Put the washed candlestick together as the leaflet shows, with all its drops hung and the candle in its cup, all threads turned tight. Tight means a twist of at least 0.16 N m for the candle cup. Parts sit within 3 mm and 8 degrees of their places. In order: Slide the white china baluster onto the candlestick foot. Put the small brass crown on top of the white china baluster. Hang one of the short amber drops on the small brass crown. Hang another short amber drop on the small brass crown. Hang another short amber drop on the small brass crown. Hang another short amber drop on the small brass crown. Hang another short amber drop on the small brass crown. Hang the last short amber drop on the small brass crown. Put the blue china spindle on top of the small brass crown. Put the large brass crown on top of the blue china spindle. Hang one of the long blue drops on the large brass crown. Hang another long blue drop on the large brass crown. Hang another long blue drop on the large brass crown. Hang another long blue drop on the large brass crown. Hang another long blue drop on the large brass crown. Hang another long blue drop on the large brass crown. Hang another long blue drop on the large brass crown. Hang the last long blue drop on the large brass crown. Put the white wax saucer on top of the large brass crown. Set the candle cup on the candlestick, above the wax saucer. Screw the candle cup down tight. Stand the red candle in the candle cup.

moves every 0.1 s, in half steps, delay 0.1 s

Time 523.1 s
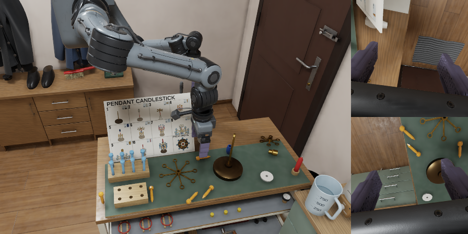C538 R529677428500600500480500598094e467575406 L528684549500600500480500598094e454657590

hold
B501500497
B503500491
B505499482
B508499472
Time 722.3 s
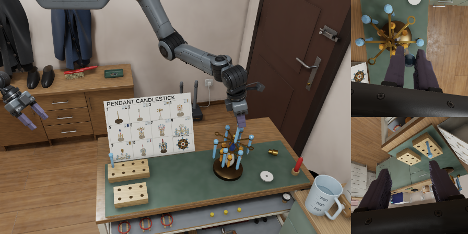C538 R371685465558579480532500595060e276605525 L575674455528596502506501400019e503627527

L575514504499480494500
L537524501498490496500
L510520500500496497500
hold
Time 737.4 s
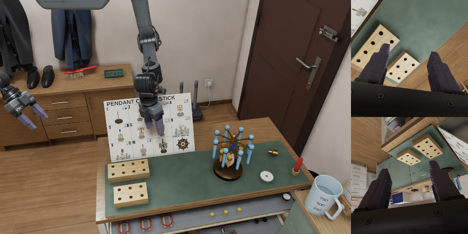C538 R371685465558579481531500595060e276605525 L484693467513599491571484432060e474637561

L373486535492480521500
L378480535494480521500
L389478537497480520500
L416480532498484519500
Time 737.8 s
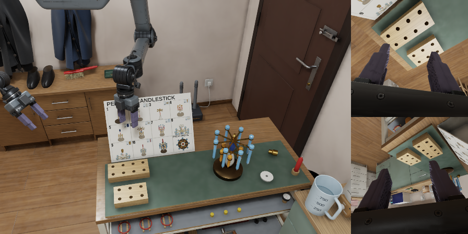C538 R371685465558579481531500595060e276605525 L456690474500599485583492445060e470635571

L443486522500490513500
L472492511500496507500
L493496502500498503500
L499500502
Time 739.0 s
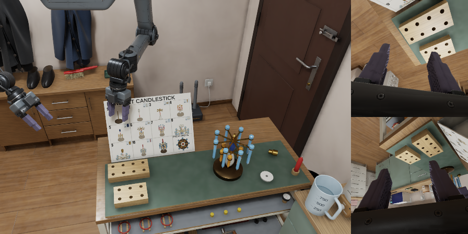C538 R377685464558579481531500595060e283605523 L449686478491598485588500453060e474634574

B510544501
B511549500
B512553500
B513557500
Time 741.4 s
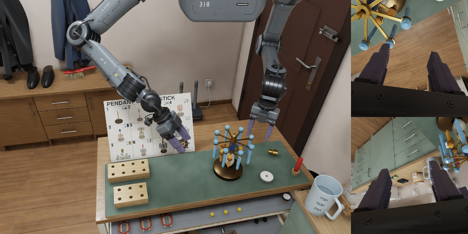C538 R518685436558579481531500595060e423605495 L589686450492598485588500453060e613634547

hold
hold
L525504504504500498520
L551514509506502495500
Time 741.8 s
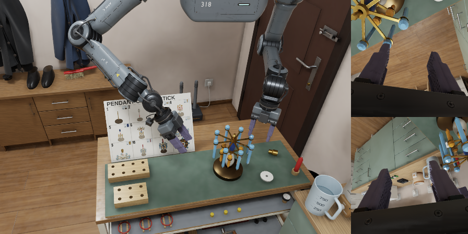C538 R519685436558579481531500595060e424605495 L590686450491598485588500453060e614634547

L564546515512504494500
L570582518517506490500
L560610513514506491500
L548624509510504493500
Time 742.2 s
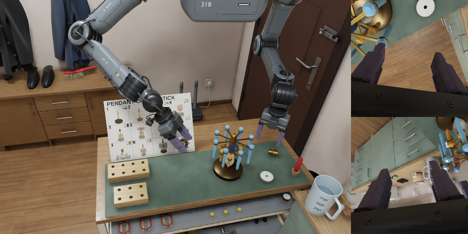C538 R519685436558579481531500595060e424605495 L603697453496600494587501451079e611634546

L536628509506502495500
L528620506502500497500
L522594504501500498500
L512562501
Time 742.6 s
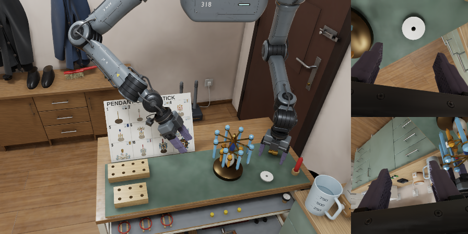C538 R519685436558579481531500595060e424605495 L613727455500600500586500449080e619636537

L504530501
L502510501
hold
hold
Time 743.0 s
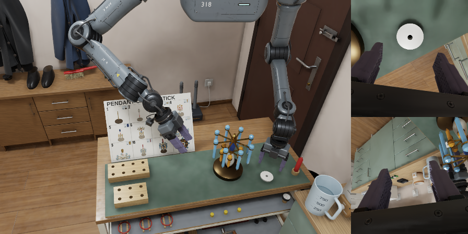C538 R519685436558579481531500595060e424605495 L614733455500600500586500449080e620637535

L500516500
L500538500
L501556498
L503566500
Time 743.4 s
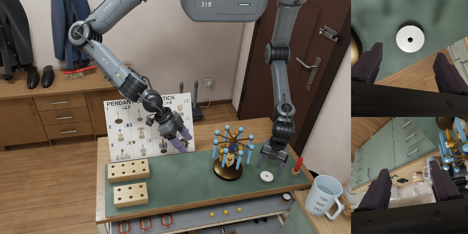C538 R519685436558579481531500595060e424605495 L614737455500600500586500449080e620637533

L502562501
L502550501
L500536500
L500524500
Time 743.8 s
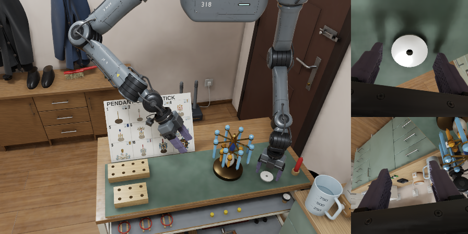C538 R519685436558579481531500595060e424605495 L614750455500600500586500449080e620638525

L500512500
L500504500
hold
L499500502500500500467
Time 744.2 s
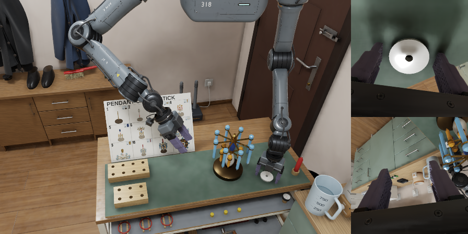C538 R519685436558579481531500595060e424605495 L614754455500600500586500449080e620639523

hold
hold
hold
hold
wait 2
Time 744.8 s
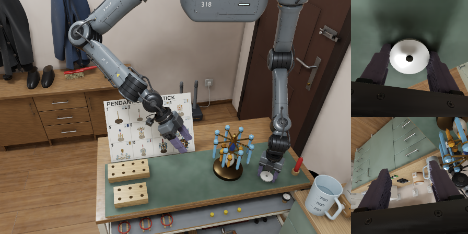C538 R519685436558579481531500595060e424605495 L614754455500600500586500449056e620639523

hold
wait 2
L500482500
L500462500
L501446498
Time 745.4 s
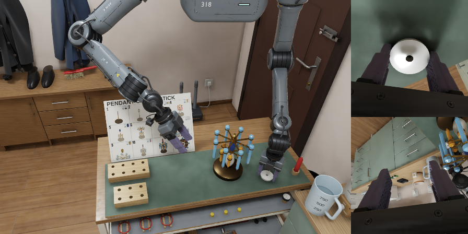C538 R519685436558579481531500595060e424605495 L614751455500600500586500449056e620638524

L501434498
L497412500500498500500
L493390502
L482382504500494500500
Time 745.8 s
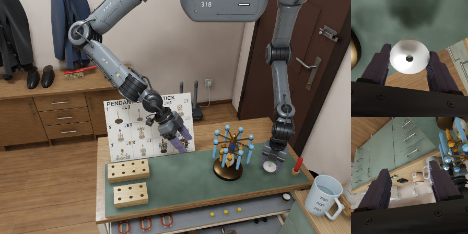C538 R519685436558579481531500595060e424605495 L613734456500600500586500449056e621637534

L470382507500488500500
L454386511502484501500
L442392514502480501500
L427402517500474500500
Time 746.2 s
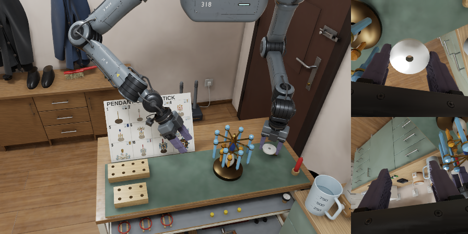C538 R519685436558579481531500595060e424605495 L606708457500600499591500458056e617634545

L415414523500470500500
L402428524502466501500
L393446525502464501500
L401476525502466501500
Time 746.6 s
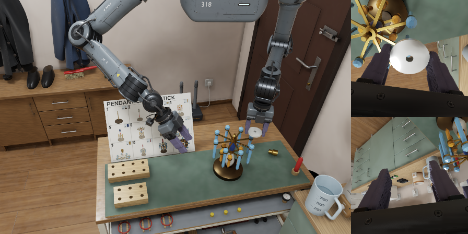C538 R519685436558579481531500595060e424605495 L587690463500600499598500481056e625633546

L416506524502470501500
L444526515502480501500
L474534505
L492524501
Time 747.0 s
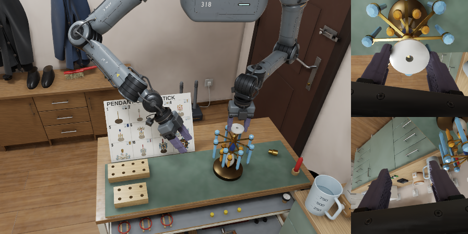C538 R519685436558579481531500595060e424605495 L571692467500600500600500499056e630635536

hold
hold
hold
L502508501
L502516501497498500500
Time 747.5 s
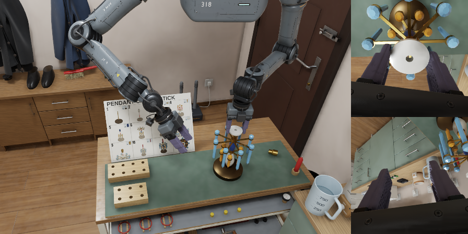C538 R519685436558579481531500595060e424605495 L571694467500600500600500499056e629635536

L502518501
L500516500500500500500
L497522500
L500532500
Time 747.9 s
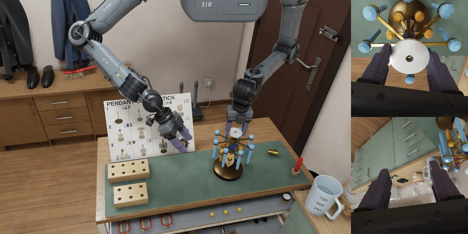C538 R519685436558579481531500595060e424605495 L571697467500600499600500499056e629635536

L501526498
L500518500
hold
L500502500
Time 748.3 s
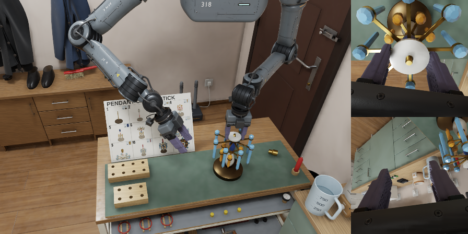C538 R519685436558579481531500595060e424605495 L571703467500600500600500499056e628635536

hold
hold
L500500500500500500515
hold
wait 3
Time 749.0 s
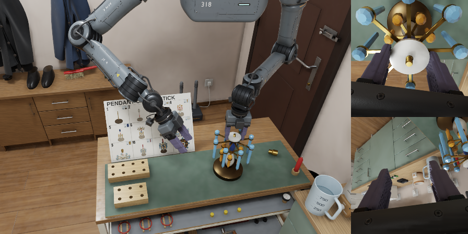C538 R519685436558579481531500595060e424605495 L571703467500600500600500499060e628635536

hold
R499500504 L500496500
R497500523500494500500 L500480500
R495500549500486500500 L502462501500502500480
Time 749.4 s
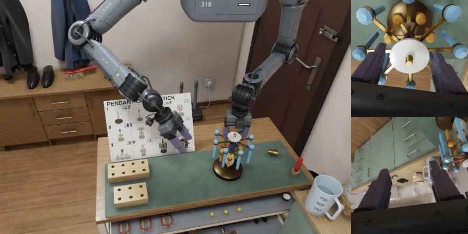C538 R519685437558579481531500595060e424605495 L571702467500600499600500499071e628635536

R490500586500466500500 L504448505500506500500
R486500608500450500500 L509444512498514499500
R487498593501460498500 L519448524498536499500
R493500565501478498500 L535458537500556497500
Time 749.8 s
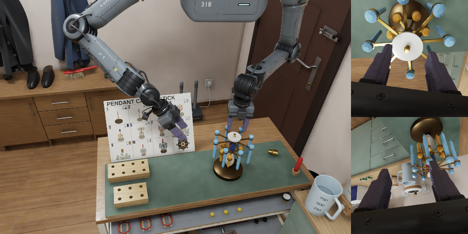C538 R516685456561579497504501600060e419600498 L572691469500600498600500490051e632634537

R496502535 L547480543498566496500
L559502542498568496500
L565524540500570497500
R500500500 L569542538501570498500
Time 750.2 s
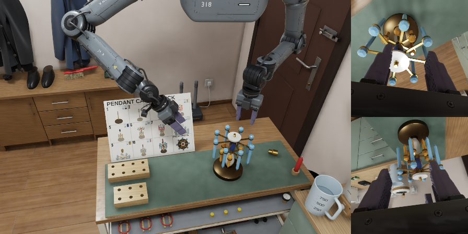C538 R516685462562579501498500600060e417597500 L584688478501600497582497443051e640629548

L576558535502570497500
L583568533502570497500
L591576529501568498500
L591582529501566498500
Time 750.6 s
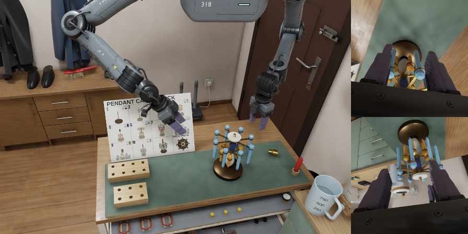C538 R516685462562579501498500600060e417597500 L601702485501600498541498409051e641621561

L592584524503564500500
L592584517503562500500
L586582515502558501500
L583576513502550501500
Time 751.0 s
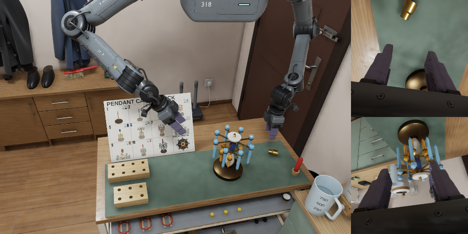C538 R516685462562579501498500600060e417597500 L621721490501600499494499400051e654617557

L564560508502538501500
L542540504502524501500
L519520502500512500500
L506506502
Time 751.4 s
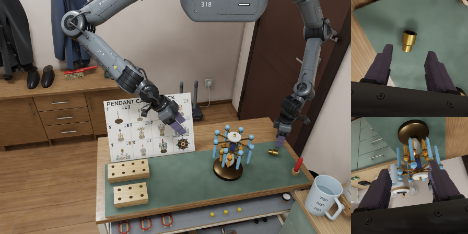C538 R516685462562579501498500600060e417597500 L634732492500600500468500405051e663615548

hold
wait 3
R503500500
hold
R503500500
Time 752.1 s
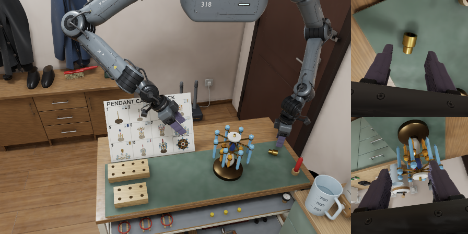C538 R516685462562579501498500600060e418598500 L634732492500600500468500405051e663615548

hold
hold
hold
L498518499
L497538500500500503500
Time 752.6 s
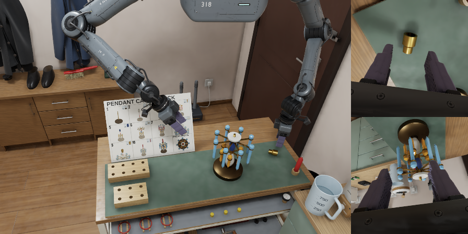C538 R516685462562579501498500600060e418598500 L634732492500600500468500405051e663615548

L496556499500498503500
L497568500
L497564500
L500550500
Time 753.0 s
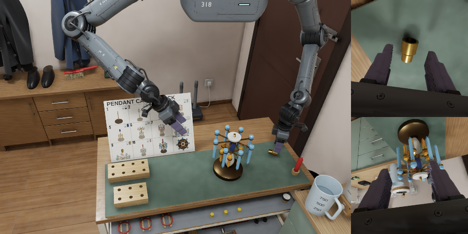C538 R516685462562579501498500600060e418598500 L633744492499600500469500405051e658621544

L501536498
L500526500
hold
hold
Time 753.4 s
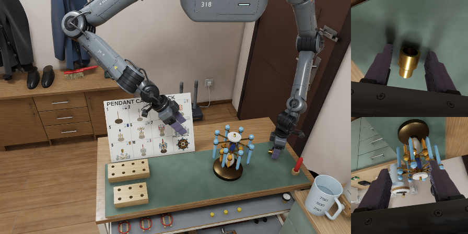C538 R516685462562579501498500600060e418598500 L633753492499600500469500405051e654625539

L500500500
L500500500500500500469
hold
hold
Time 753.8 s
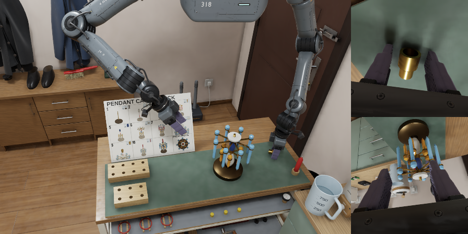C538 R516685462562579501498500600060e418598500 L633753492499600500469500405051e654625539

hold
hold
hold
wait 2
L500482500
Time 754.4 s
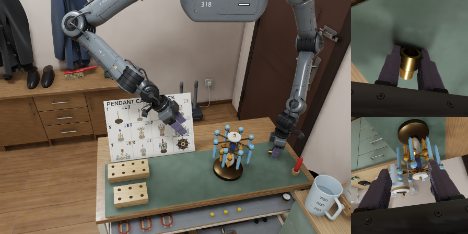C538 R516685462562579501498500600060e418598500 L633753492499600500469500405029e654625539

L502462501
L503440500e525472529
L497420498497502500500e532464537
L484400491489510502500e545448539
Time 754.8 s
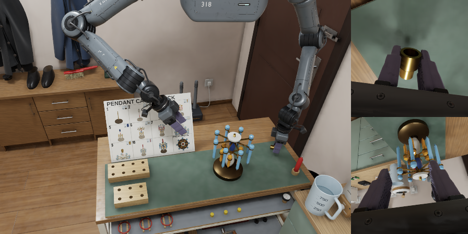C538 R516685462562579501498500600060e418598500 L633743492499600500469499405029e658621543

R500500500 L475388486480518503500e554436538
L462386481472524501500
L448394476463530499500
L442408474460534497500
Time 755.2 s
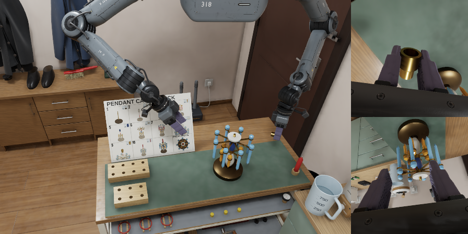C538 R516685462562579501498500600060e418598500 L627719488497598483455483412029e669608551

L442422474459534494500
L443432472456532492500e489494527
L442440471454532488500
L436444472450534483500
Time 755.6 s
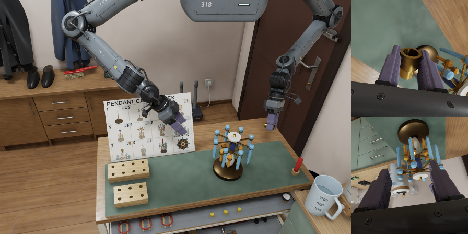C538 R516685462562579501498500600060e418598500 L614702482493589455434462435029e672601555

L433444469446534479500
L431448468444532475500
L429452468443530472500
L427458470443526469500
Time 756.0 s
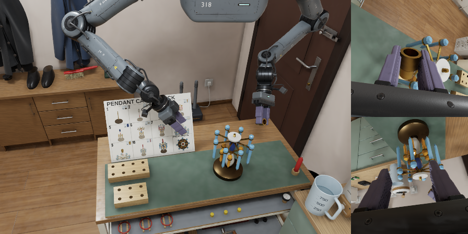C538 R516685462562579501498500600060e418598500 L597689475490562422413457476029e659609563

L428464473443524467500
L426472472442520464500
L428478473443516462500
L431490475445510463500
